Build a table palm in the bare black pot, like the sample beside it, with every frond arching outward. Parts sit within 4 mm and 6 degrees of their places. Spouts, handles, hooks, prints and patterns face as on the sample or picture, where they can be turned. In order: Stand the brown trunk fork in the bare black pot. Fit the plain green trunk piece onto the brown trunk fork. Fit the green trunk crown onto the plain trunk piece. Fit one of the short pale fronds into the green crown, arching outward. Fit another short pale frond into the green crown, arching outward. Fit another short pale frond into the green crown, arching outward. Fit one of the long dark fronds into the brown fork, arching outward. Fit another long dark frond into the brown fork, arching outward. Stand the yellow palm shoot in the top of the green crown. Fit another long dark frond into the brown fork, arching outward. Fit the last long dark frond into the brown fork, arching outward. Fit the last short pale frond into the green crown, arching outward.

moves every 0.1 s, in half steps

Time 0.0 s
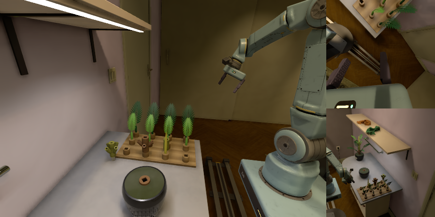C523 R574545444452587491428466561072e617474373

hold
B500497500
B500488500
B500475500
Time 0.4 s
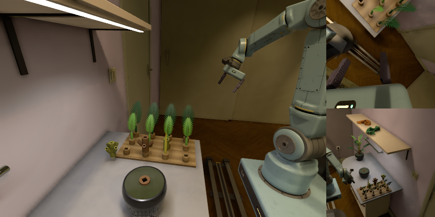C523 R574545446452587492428466560072e617474375

B500463500
B500452500
B500445500
B500440500
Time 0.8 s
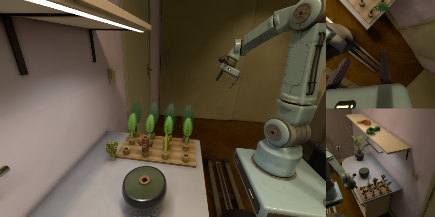C523 R577545468452587491428466561072e620474394

B500439500
B500439500
B500442500
B500446500
